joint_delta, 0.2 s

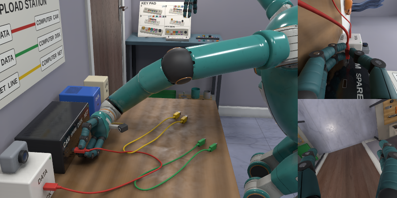R joints 155 83 -105 82 -64 103 119, 527 -342 299, 0 0 -100, 0 100 0, 126, tips 0 -75 146, 12 74 147, -12 74 147. L joints 100 67 -105 70 38 -109 -50, 538 615 52, -15 99 -9, 5 10 99, 3, tips 0 10 145, 12 -10 146, -12 -9 146. Torso joints 347. Base. Camera 116 1188 474, 36 -85 -38, -92 -39 1

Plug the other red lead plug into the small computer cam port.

L499493501486499506494497t500479488i500517492m500517492
